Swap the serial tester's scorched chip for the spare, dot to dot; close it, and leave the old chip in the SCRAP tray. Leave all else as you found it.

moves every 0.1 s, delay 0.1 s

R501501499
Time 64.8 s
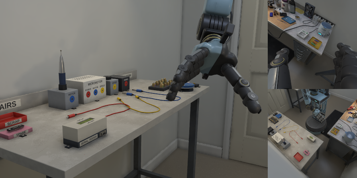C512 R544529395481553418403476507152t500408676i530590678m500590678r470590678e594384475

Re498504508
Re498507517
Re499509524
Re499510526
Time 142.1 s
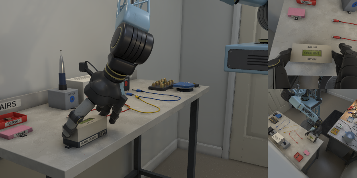C512 R466559433454583532552496585120t500425676i530595676m500569678r470595676e513425495

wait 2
Rt500523502m500465500
Rt500501500m500500501
Rt500499500m500501500
hold
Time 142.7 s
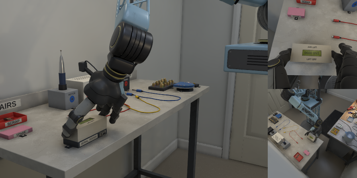C512 R466559433454583532552495585124t500423676i530595676m500571679r470595676e513425495

Rt500500501
Rt500500501m500500501
Rt500496501i500502499m500504501r500502499
Rt500491500i500515492m500512500r500515492
Rt500488499i500520488m500513499r500517491
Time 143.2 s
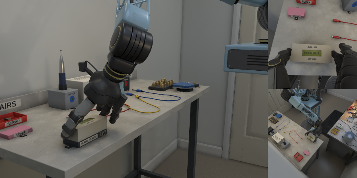C512 R466559433454583532552495585128t500421677i530595676m500573679r470595676e513425495

Rt500492499i500520487r500516490
Rt500498500i500516489r500515489
Ri500511492m500501500r500512490
R501498499i500506495r500509493
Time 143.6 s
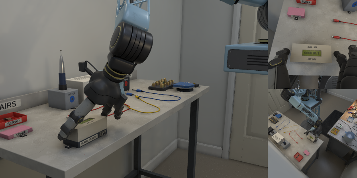C512 R466559433454583532552495585151t500411676i530620661m500585678r470618663e513425496

R501493499t500501500i500503498r500505496
R501485499
R501475500
R504466501
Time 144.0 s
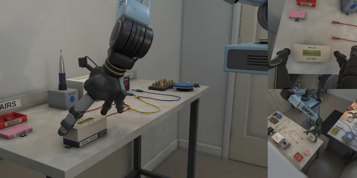C512 R466555433454583532552496585150t500412676i530623658m500586678r470625657e515422496

R509459502e518473513
R517458504e521470515
R526462507e524469515
R530468508e524471513
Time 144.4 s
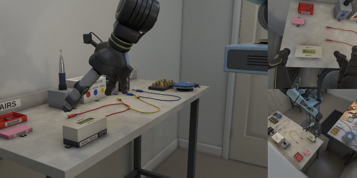C512 R471538434454583532552496586150t500412676i530624657m500586678r470625657e522410499

R529474508e521475511
R523480506e517481509
R516487503e511489507
R509494502
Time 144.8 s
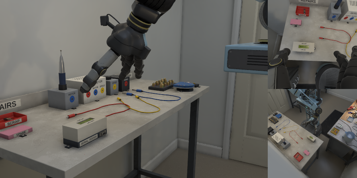C512 R481528437454583532552496586150t500412676i530624657m500586678r470625657e532399503

R504498500
hold
R501501499
hold
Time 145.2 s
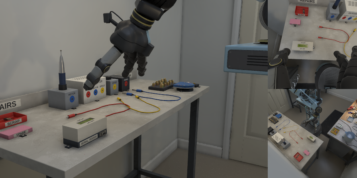C512 R483526438454583532552496585150t500412676i530624657m500586678r470625657e533397504

hold
hold
hold
hold
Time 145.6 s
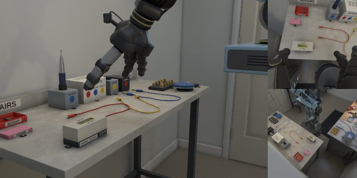C512 R483526438454583532552495585150t500412676i530624657m500586678r470625657e533397504

hold
hold
hold
hold
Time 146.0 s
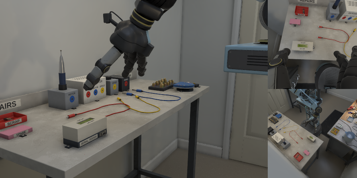C512 R483526438454583532552495585150t500412676i530624657m500586678r470625657e533397504

done
